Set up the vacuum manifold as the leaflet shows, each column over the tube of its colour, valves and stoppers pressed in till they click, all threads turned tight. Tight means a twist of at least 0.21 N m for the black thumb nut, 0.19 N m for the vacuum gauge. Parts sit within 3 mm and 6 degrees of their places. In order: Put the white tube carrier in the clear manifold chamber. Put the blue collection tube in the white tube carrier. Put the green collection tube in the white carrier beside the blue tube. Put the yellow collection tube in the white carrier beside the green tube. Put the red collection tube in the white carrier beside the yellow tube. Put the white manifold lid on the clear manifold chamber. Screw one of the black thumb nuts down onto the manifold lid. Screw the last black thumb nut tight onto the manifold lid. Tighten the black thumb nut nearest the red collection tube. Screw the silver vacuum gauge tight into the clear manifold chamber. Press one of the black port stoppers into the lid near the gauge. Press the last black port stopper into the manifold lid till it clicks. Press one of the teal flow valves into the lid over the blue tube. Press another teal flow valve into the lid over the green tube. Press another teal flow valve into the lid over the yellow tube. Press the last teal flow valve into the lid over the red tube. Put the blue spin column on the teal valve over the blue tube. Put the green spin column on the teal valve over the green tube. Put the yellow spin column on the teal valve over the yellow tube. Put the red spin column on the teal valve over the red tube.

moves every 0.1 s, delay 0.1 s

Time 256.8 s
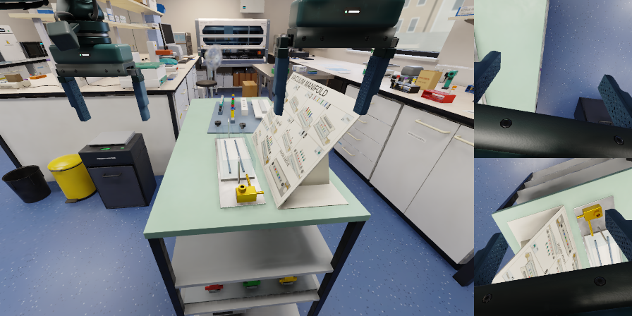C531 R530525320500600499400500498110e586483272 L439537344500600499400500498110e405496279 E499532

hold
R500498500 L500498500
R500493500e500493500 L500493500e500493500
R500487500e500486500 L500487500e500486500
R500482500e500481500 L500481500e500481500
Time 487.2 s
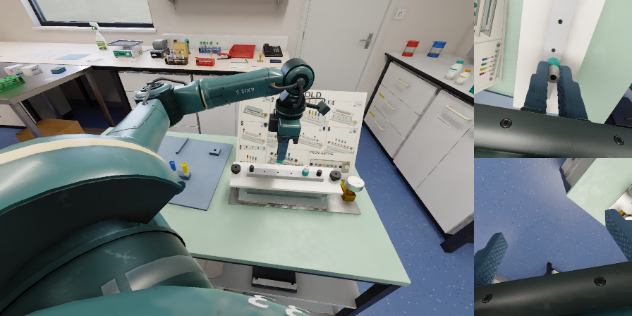C539 R589522268499600500432500573110e591480194 L534591356499600499490499400012e458549351 E547540

L519509498
hold
hold
hold
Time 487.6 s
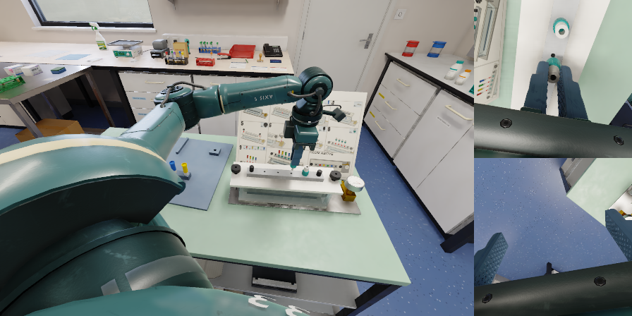C539 R589522268499600500432500573110e591480194 L541594355500600500491500400012e467550351 E547540

L500500500
L500503500
L500506500
L500508500
L500507500
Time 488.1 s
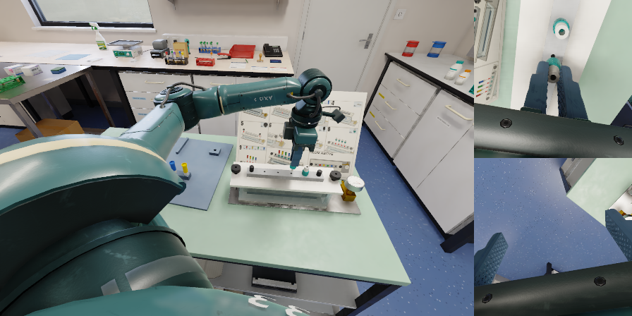C539 R589522268499600500432500573110e591480194 L541595355500600500491500400012e467551351 E547540

L500506500
L500505500
L500504500
hold
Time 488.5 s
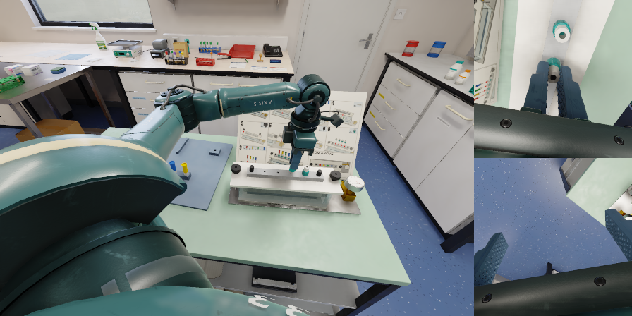C539 R589522268499600500432500573110e591480194 L541598355500600500491500400012e467552351 E547540

hold
hold
L500503500
L500507500
L500511500
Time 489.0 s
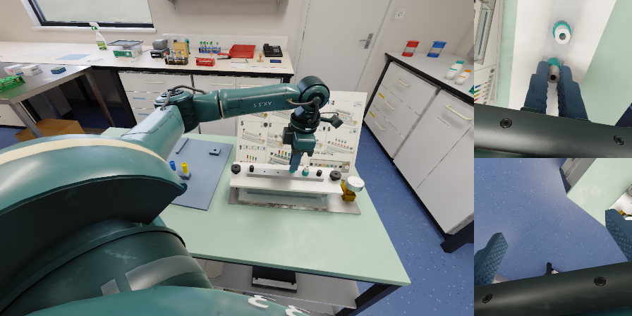C539 R589522268499600500432500573110e591480194 L541599355500600500491500400012e467552351 E547540

L500512500
L500513500
L500517500
L500518500
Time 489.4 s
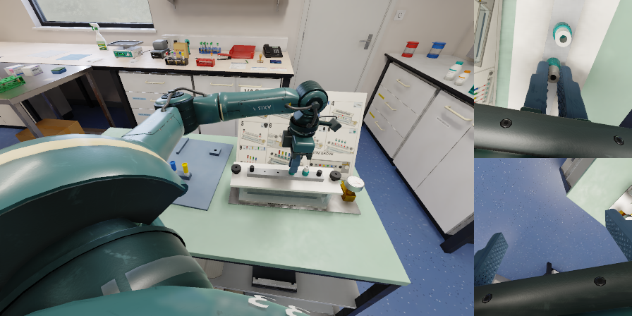C539 R589522268499600500432500573110e591480195 L542601356500600500491500400012e467553352 E547540

L500515500
L500511500
L500506500
L500501500
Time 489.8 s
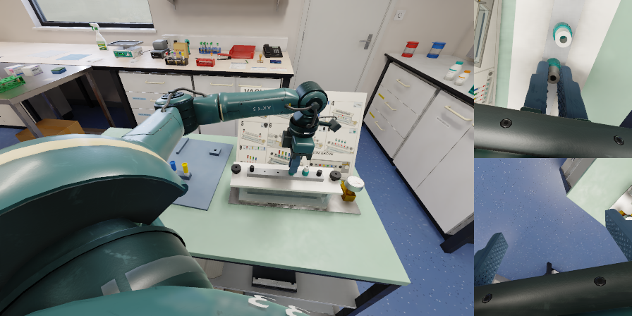C539 R589522268499600500432500573110e591480194 L541601355500600500491500400012e467554351 E547540

L500497500
hold
hold
hold
hold
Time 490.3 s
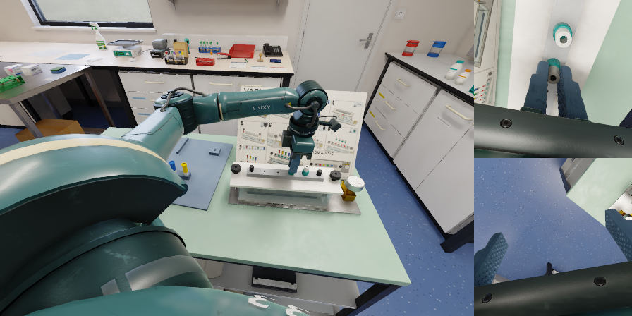C539 R589522268499600500432500573110e591480194 L541601355500600500491500400012e466553351 E547540

L500496500500500500520
hold
hold
hold
L500502500
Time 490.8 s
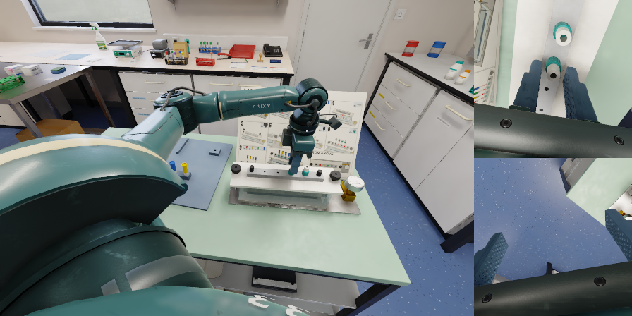C539 R589522268499600500432500573110e591480194 L541600355500600500491500400032e466553351 E547540

hold
L500499500e500496501
L499490500
L495481501
